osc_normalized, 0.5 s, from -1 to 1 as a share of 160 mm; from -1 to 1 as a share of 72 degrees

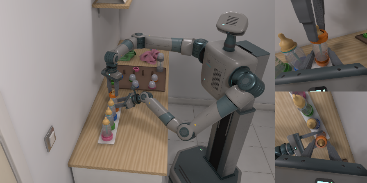R 671 -294 154, 0 0 -100, 49 -87 0, 51. L 677 -296 59, 72 -55 -42, -61 -79 0, 57. Base. Camera 1009 1047 1111, -29 -77 -57, -94 35 1

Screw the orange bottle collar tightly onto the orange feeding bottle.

[0.003, 0.002, -0.048, 0.000, 0.000, 0.000, 0.27, 0.000, 0.000, 0.000, 0.000, 0.000, 0.000, 0.18, 0.000, 0.000, 0.000]
